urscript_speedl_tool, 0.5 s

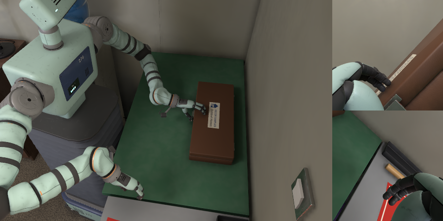R -135 902 424, 0 100 0, 92 0 -39, 44, tips 13 11 104, 18 68 105, 3 68 105. L 132 974 843, 59 81 -10, -79 59 13, 63, tips 12 1 104, 18 -75 105, 3 -76 105. Base. Camera 1025, -1 75 67, 100 2 0

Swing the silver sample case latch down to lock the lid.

speedl(in_tool([-0.001, -0.002, -0.001, 0.00, 0.00, 0.00]), a=5) # right
rq_move(115) # right
set_thumb([0.000, 0.000, 0.000]) # right
set_index([0.000, 0.000, 0.000]) # right
set_middle([0.000, 0.000, 0.000]) # right
speedl(in_tool([0.000, -0.009, 0.010, 0.00, -0.01, -0.01]), a=5) # left
rq_move(92) # left
set_thumb([0.001, -0.009, 0.001]) # left
set_index([0.000, 0.000, 0.000]) # left
set_middle([0.000, 0.000, 0.000]) # left
set_base([0.000, 0.000, 0.000])
